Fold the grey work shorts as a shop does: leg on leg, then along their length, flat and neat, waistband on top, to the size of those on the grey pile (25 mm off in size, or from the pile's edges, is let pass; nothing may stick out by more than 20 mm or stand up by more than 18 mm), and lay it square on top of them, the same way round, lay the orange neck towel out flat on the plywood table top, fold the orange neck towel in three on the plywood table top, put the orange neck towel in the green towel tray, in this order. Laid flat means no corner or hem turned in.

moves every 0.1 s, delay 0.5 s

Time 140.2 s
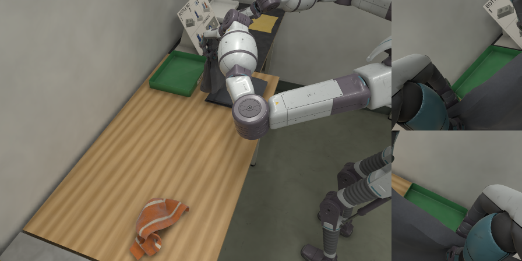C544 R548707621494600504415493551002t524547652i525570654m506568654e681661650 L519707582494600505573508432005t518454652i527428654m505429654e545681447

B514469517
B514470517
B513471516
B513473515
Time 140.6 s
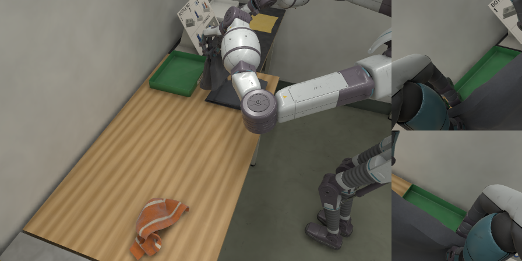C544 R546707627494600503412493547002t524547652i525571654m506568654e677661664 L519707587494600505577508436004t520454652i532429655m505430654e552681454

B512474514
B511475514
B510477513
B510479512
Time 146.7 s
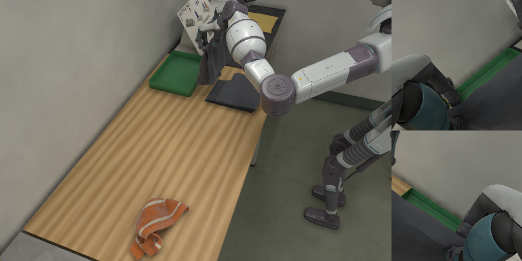C544 R533710646493600502405493531002t524547652i524571654m506568654e659663701 L514710601494600504586507450004t520454652i532429655m505430654e571683477

R496511503 L497511502
R498512501 L498512501
R500512500e501503500 L500512500
R501513500 L501513499
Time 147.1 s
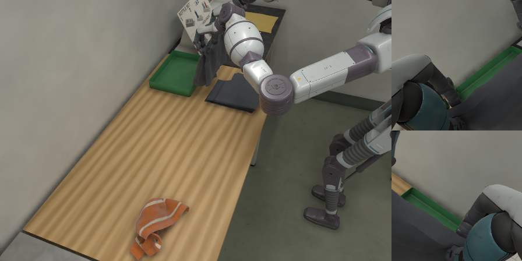C544 R531713647493600502405493529002t524547652i524571654m506568654e658665701 L512713602494600503587507451004t520454652i532429655m505430654e571684478

R502513500 L502514499
R503515499 L503515499
R504515498 L504514498
R505515498 L505514498e503503495
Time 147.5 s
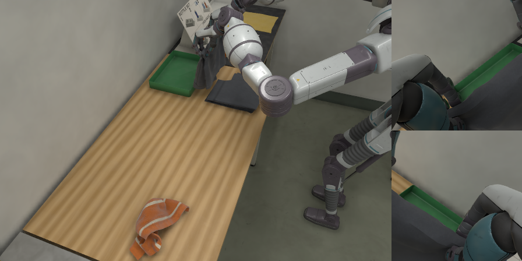C544 R529719648494600502404493529002t524547652i524571654m506568654e657668700 L510719603494600503587507452004t520454652i532429655m505430654e571686479

R506514498 L506513498e503503494
R506512498 L507512497e503504494
R508512498500499501500 L508512497e504505494
R509512497 L509512496e504505493
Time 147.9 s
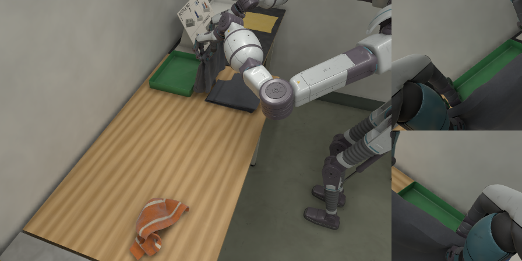C544 R530725647493600502405493529002t524547652i524571654m506568654e658670700 L512725602494600503587507452004t520454652i532429655m505430654e572689478

R510510497 L510510496501500501500e505504492
R512511495501500500500 L512511495
R513509495501500501500 L513510495501500501500
R514510494 L514510495
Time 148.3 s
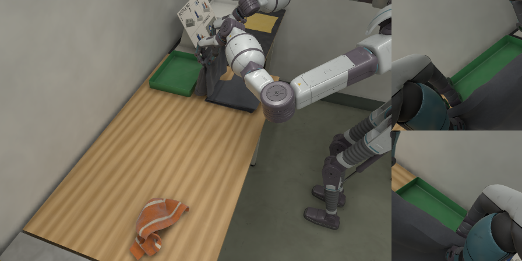C544 R532730646493600502404493529002t524547652i524571654m506568654e659673700 L514730602494600503587507452004t520454652i532429655m505430654e573690477

R515511495500500501500e508505505 L514510494501500501500
R515510495 L514509494
R515510495501500501500 L515510494501500501500
R514509494500500501500 L515509495
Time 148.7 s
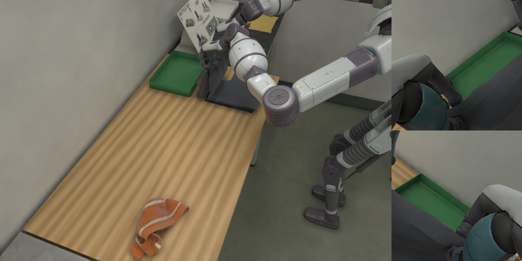C544 R536734645492600503404491528002t524547652i524571654m506568654e662676702 L518734600492600504587509452004t520454652i532429655m505430654e575692474

R514509494500500501500 L515510494500500501500
R514510495500500501500 L514510494
R514510495 L514510495501500501500
R513510495501500501500e507504503 L512510495e505501492
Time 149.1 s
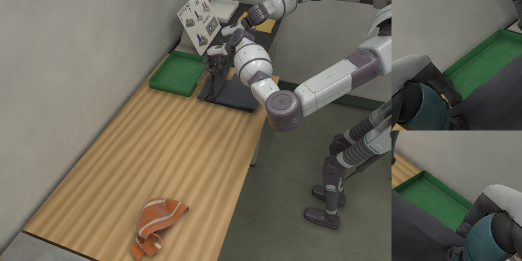C544 R543739643490600503405490528002t524547652i524571654m506568654e666678703 L524739598491599505587510452004t520454652i532429655m505430654e578694469

R512510495 L512510495e504500492
R512510496 L512510495
R512511496500500500500 L513511495500500500500
R512510495500500501500 L512509496501500501500
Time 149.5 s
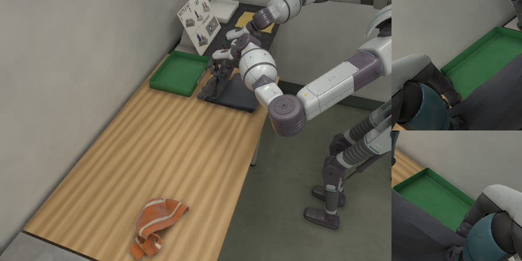C544 R549743640488599503405488528002t524547652i524571654m506568654e670682705 L530743595489599506587512452004t520453652i532429655m505430654e581697465

R512509496 L511508496
R512509495 L512510495
R511508496500500501500 L511509496500500501500
R511509496 L511509496
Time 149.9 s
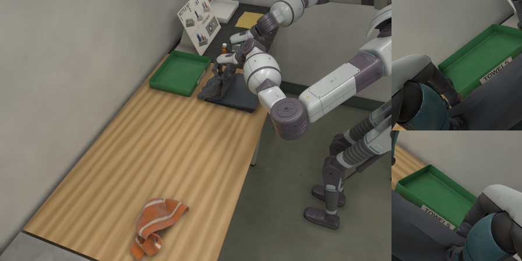C544 R553747639488599504405487528002t524547652i524571654m506568654e672684706 L535747593489599506587513453004t520453652i532429655m505430654e582697463

R511510496e505504502 L510508496
R510508496501500501500e504503501 L510507496501500501500
R509507496e505504501 L510508496
R510508496e506505500 L510508496
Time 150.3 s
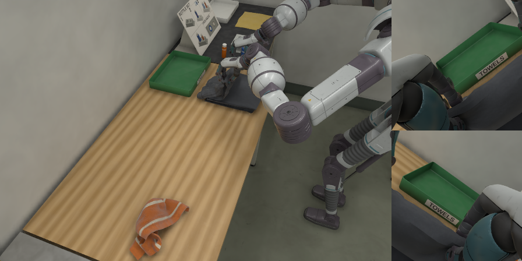C544 R558751637486599504405486528002t524547652i524571654m506568654e675687706 L539751592488599507587514453004t520453652i532429655m505430654e584699460

R510508496e506505501 L510508496
R509507497e505505501 L510507496
R509508497500500500500e505506501 L510508496500500500500
R508507497500500501500e505505501 L508506497501500501500
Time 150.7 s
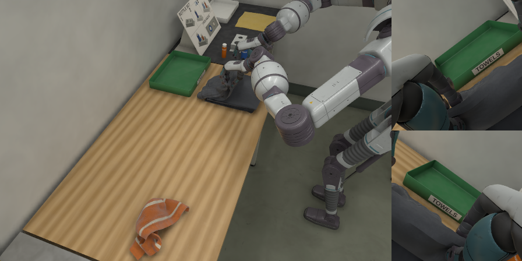C544 R562754635485599505405484528002t524547652i524571654m506568654e677689707 L543754590486599508587516453004t520453652i532429655m505430654e586701458

R508506497 L508506497
R508506497 L508507497
R507505498 L507506497
R505504498 L504503498
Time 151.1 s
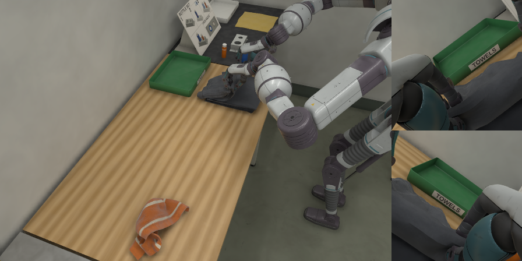C544 R566758634485599505405484528002t524547652i524571654m506568654e679692707 L548758589486599508587516453004t520453652i532429655m505430654e588702456

hold
hold
hold
hold
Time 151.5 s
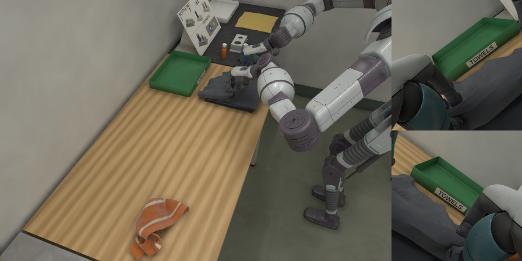C544 R569760632484599505406483528002t524547652i524571654m506568654e681694707 L551760587485599509587517453004t520453652i532429655m505430654e590703454

L501500500
R502501500500500501500 L503501499
R504502499 L505502498
R507504498 L506503498500500501500
R507504497 L507504497
R509505497 L509505497e502499496
